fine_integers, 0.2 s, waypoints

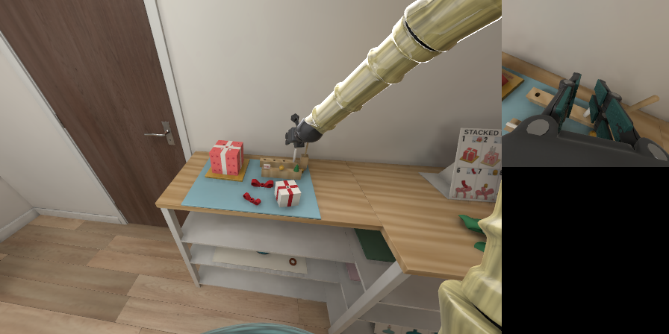R 839 -300 182, 83 -8 -56, -10 -100 -1, 27. Camera 137 -12 543, 81 -11 -58, -13 -99 0
83863,-30031,18224,27354,-1347,14555,2725

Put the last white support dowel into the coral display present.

83477,-32340,17488,27192,-1817,14467,2725
